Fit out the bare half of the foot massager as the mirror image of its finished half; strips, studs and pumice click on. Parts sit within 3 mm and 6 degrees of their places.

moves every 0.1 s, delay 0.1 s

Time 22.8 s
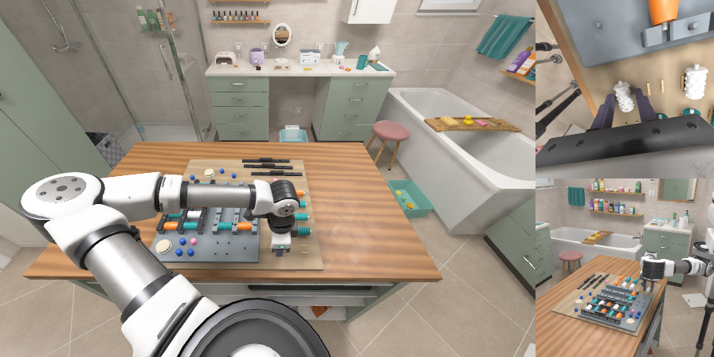C545 R508645321500600500502500600036e423563298

hold
hold
hold
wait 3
R500491501
R497480502500500499500
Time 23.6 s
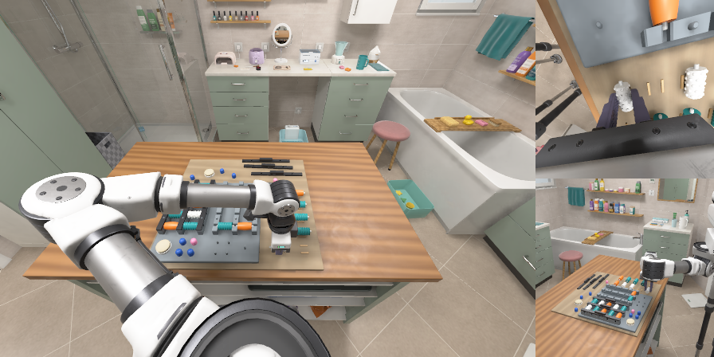C545 R508644321500600500502500600024e423563298

R487469508500500498500
R475465515500499496500
R464468523500499495500
R457474528500500495500
R453482531500500495500
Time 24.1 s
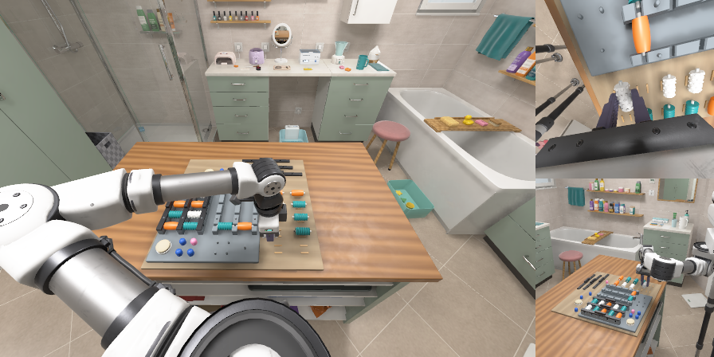C545 R498629328506600500501500600024e415559281

R452488531500500496500
R454494529500499496500
R457498527500500497500
R463503524500500497500
R469507520501500497500
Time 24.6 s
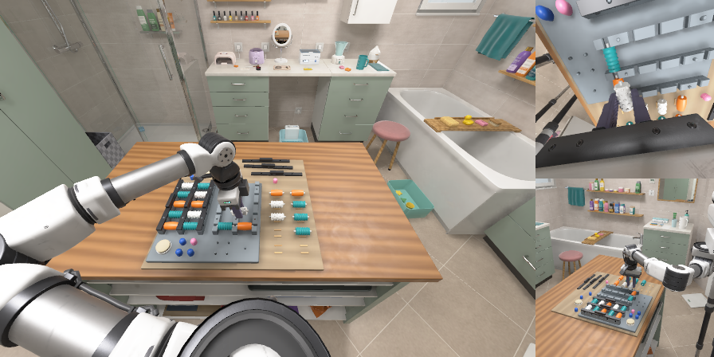C545 R477625341513599499501500600024e411564272

R479512513
R488515507
R496514503500500500500
R499510501
hold
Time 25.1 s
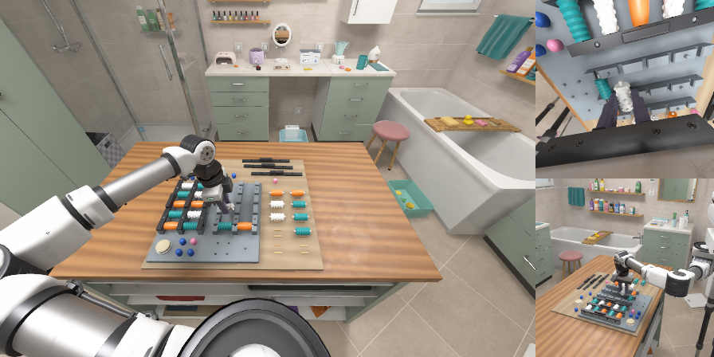C545 R467631348515599500501500600024e410569271

hold
hold
R499505500
R498511501
R497513501
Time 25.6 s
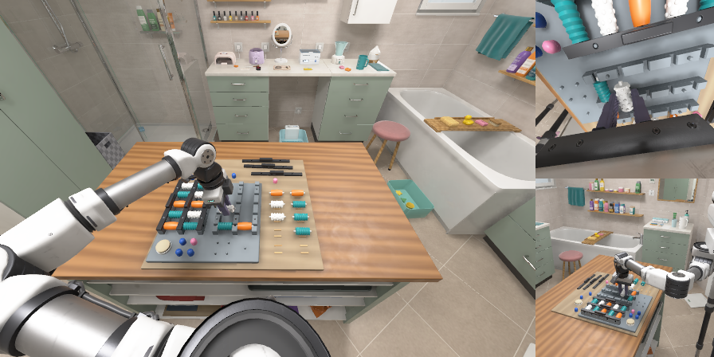C545 R467634348516599500501500600024e410570271

R497511500500501501500
R498510500500501505500
R500511500500500510500
R500511500500500512500
R500508500500500510500
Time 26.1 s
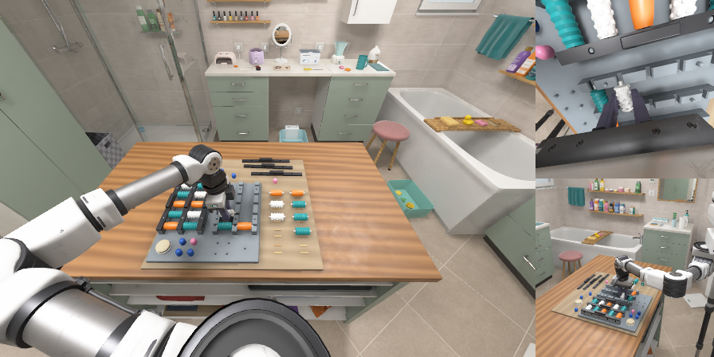C545 R466639348505600500502500600024e411569275

R500504500500500506500
hold
hold
R500500500500500499510
R500500500500500499507
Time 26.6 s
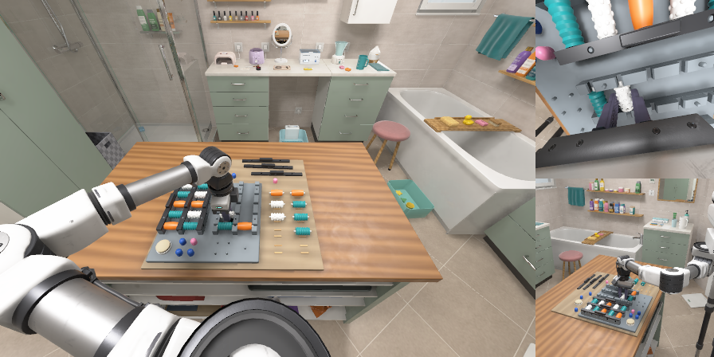C545 R466640348500600500502500600024e412567277

R500500500500500500500
hold
hold
hold
hold
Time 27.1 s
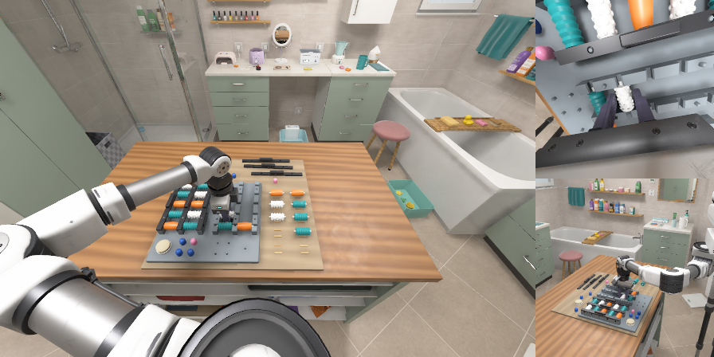C545 R466640348500600500502500600031e412567277

hold
R500493500
R502484499500500500505
R507476498
R516474497e503490504
R531477494
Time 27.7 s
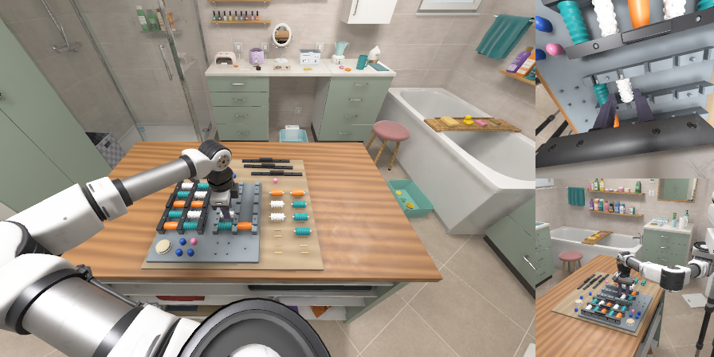C545 R469632347500600500502500600036e413564277

R545483491
R553488489
R555492488
R555496488
R555499488
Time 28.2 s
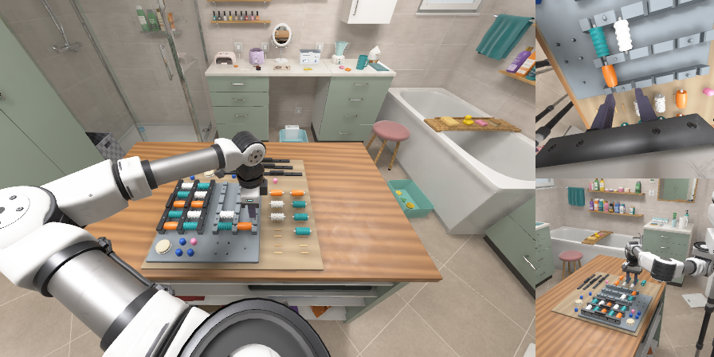C545 R494626342500600500502500600036e420559290

R555501489
R554503489
R550505490
R544507491
R537510492500499500500
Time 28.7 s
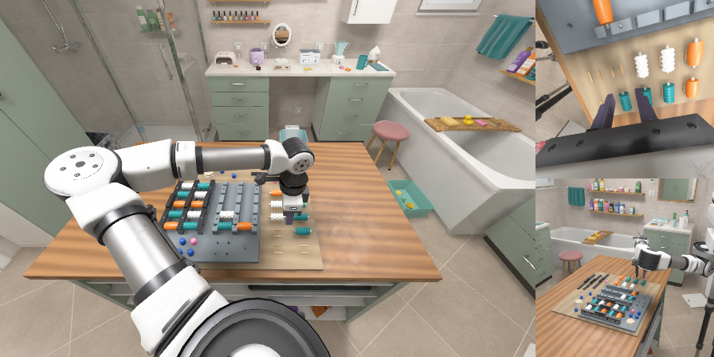C545 R520628336500600500502500600036e434557309

R529513494
R519516496
R509517498
R503513499
R500508500
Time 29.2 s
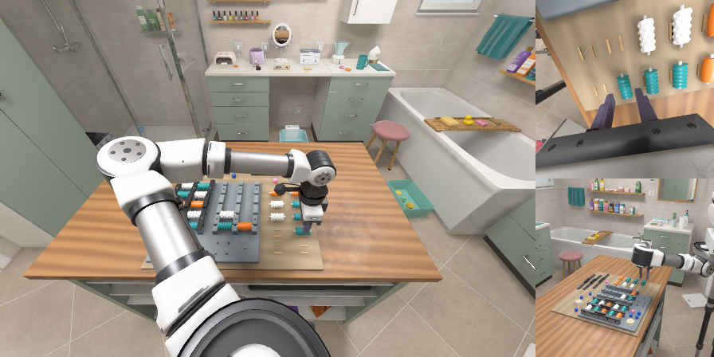C545 R528635334500600500501500600036e442559316

R500504500
hold
hold
hold
R500509501
R499519501500501500500
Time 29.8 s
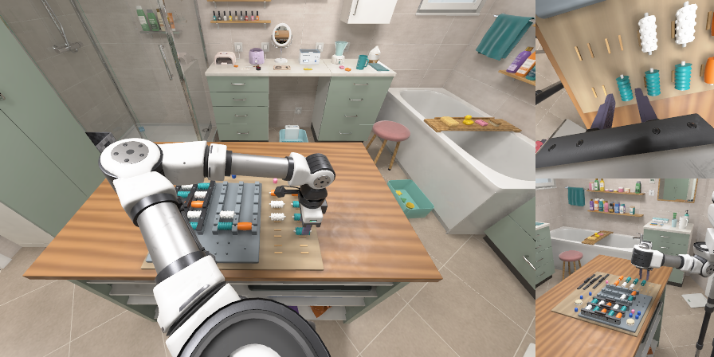C545 R528637335500600500501500600036e442560317

R499522501
R500517500
R500509500
hold
R500500500
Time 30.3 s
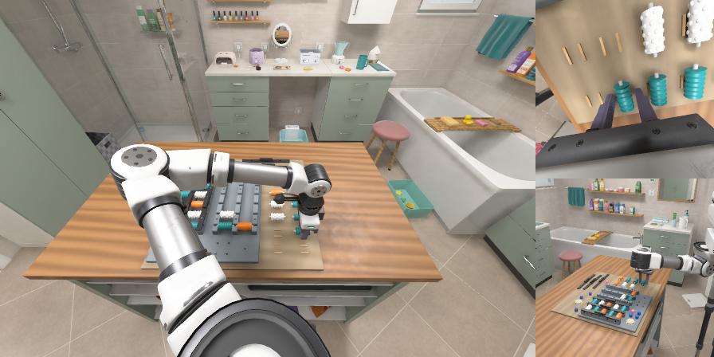C545 R528644335500600500502500600036e442564318

R500500500500500499464
hold
R500500500
hold
hold
hold
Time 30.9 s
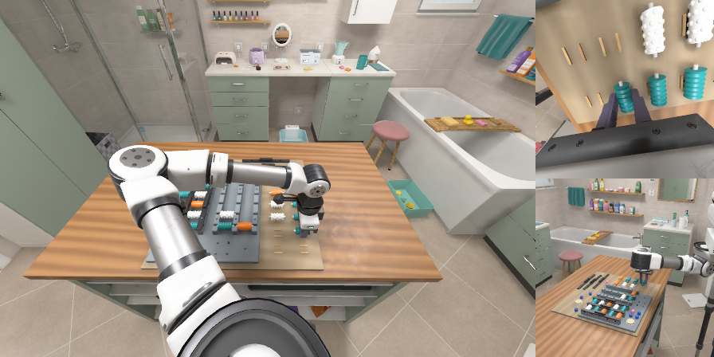C545 R528644335501600500502500600024e441564318

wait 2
R499491500
R496482501
R484473504500500498500
R470470508500500496500
R458472511499499495500e461499460
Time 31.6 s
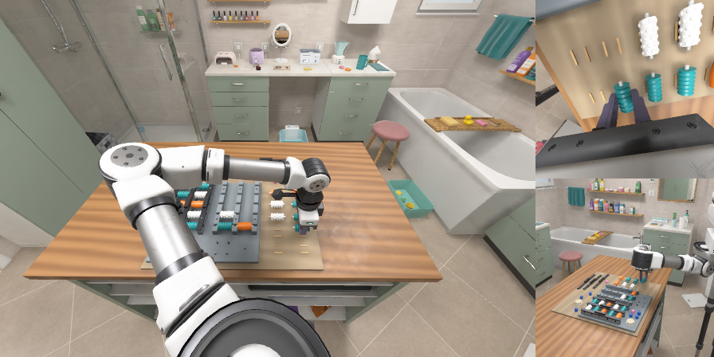C545 R524637336502600500502500600024e435560311

R451477513499499496500
R448483515500500496500
R447487515500500496500
R450491514500500495500
R455495513500500496500
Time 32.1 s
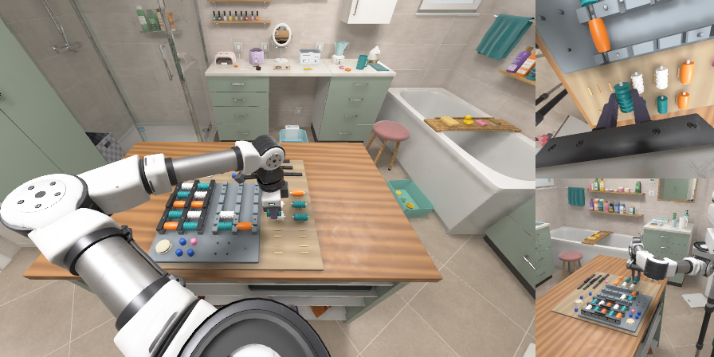C545 R500627343510599500501500600024e418563289

R461500511500500497500
R467504509500499498500
R478510506500499498500
R488514504
R496513502
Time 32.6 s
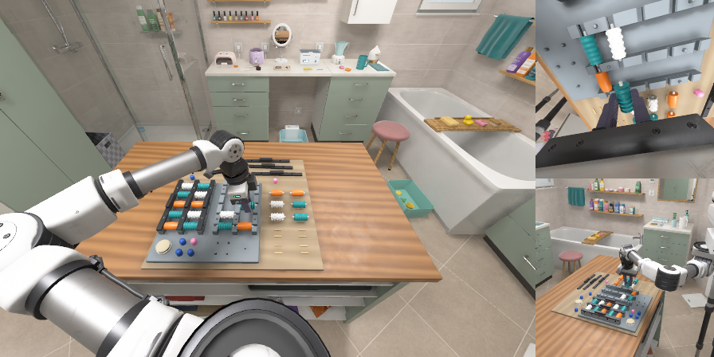C545 R484629347516599500500500600024e413568280

R499509500
hold
R500502500
hold
hold
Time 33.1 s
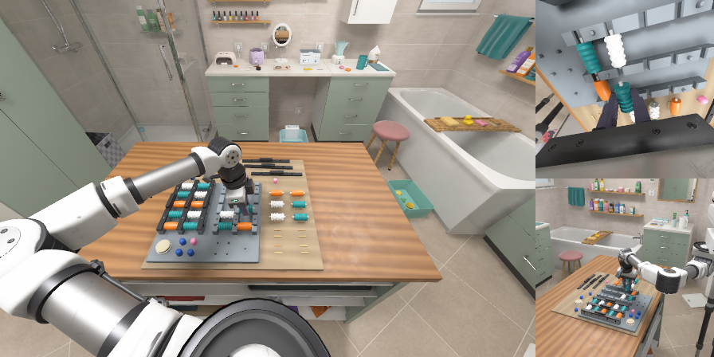C545 R483632347515599500500500600024e413569280

hold
R498505501500501500500
R496510501500502499500
R496512501
R497511500500500501500
R499510500501500506500
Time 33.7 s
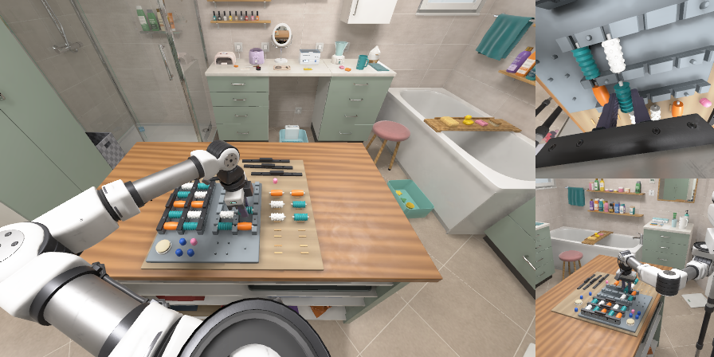C545 R482636348516599499502500600024e413571280

R500511500501500510500
R499510500500500511500
R499508500500500510500
R499505500
hold
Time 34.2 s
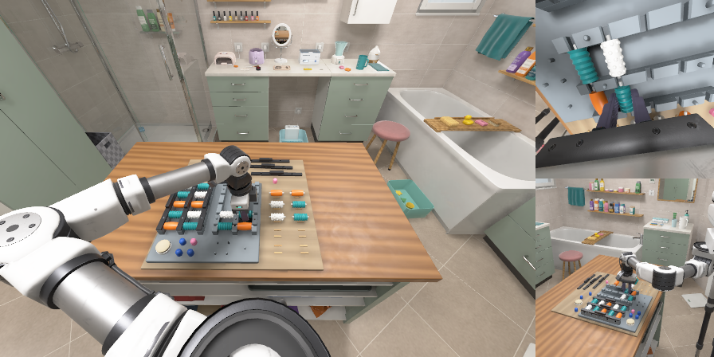C545 R481640348501600500502500600024e416567286

R500501500500500500500
hold
hold
R500501500500500500510
R500501500500500500507
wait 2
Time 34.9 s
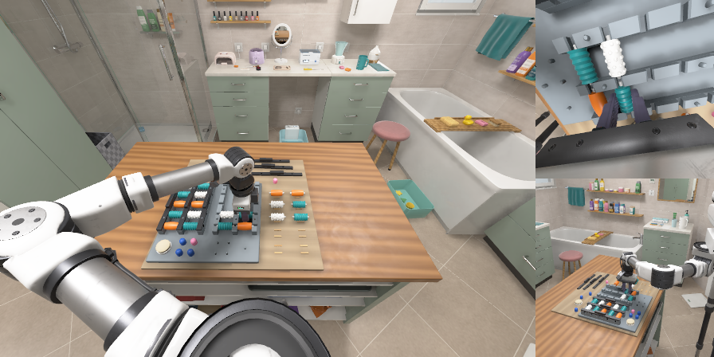C545 R482641348500600500502500600034e416567286

hold
R500499500
hold
hold
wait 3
R500492500
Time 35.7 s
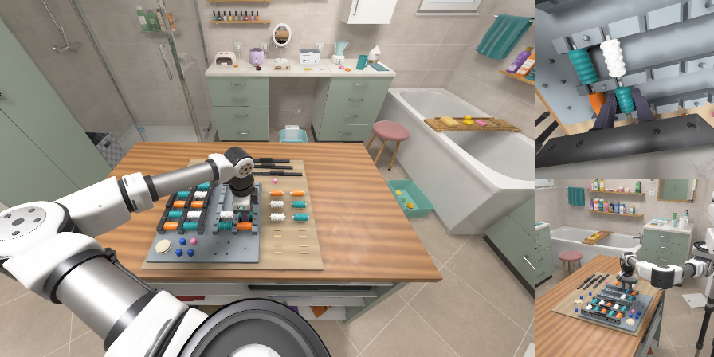C545 R482641348500600500502500600031e416567286

R501483501500500500505
R506476504
R515475508500501500500
R529479517
R541485524499502500500
